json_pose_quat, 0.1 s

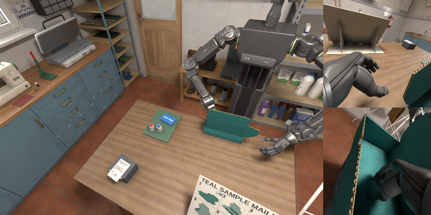R 435 -92 865, 0 0 -100, 34 94 0, 23, tips 12 21 104, 17 56 105, 3 56 105, -10 57 102, -23 59 92. L 555 181 996, 0 -79 -61, -100 0 -1, 48, tips 12 -9 105, 18 -70 105, 3 -70 105, -11 -71 102, -23 -72 92. Base. Camera 1219 45 1832, -55 -43 -71, -53 84 -9
{"right": {"position": [0.435, -0.092, 0.865], "rotation": [0.002, 0.174, 0.985, 0.001], "gripper": 0.023, "thumb": [0.012, 0.021, 0.104], "index": [0.017, 0.056, 0.105], "middle": [0.003, 0.056, 0.105], "ring": [-0.010, 0.057, 0.102], "little": [-0.023, 0.059, 0.092]}, "left": {"position": [0.555, 0.181, 0.996], "rotation": [0.310, 0.633, -0.636, 0.314], "gripper": 0.048, "thumb": [0.012, -0.009, 0.105], "index": [0.018, -0.070, 0.105], "middle": [0.003, -0.070, 0.105], "ring": [-0.011, -0.071, 0.102], "little": [-0.023, -0.072, 0.092]}, "base": [0.000, 0.000, 0.000]}

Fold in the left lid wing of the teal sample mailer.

{"right": {"position": [0.434, -0.094, 0.857], "rotation": [0.000, 0.174, 0.985, -0.001], "gripper": 0.021, "thumb": [0.013, 0.023, 0.104], "index": [0.018, 0.058, 0.105], "middle": [0.003, 0.057, 0.106], "little": [-0.023, 0.058, 0.092]}, "left": {"position": [0.556, 0.178, 0.994], "thumb": [0.013, -0.010, 0.105], "index": [0.018, -0.069, 0.105], "middle": [0.003, -0.069, 0.105], "ring": [-0.010, -0.070, 0.102], "little": [-0.023, -0.071, 0.091]}}
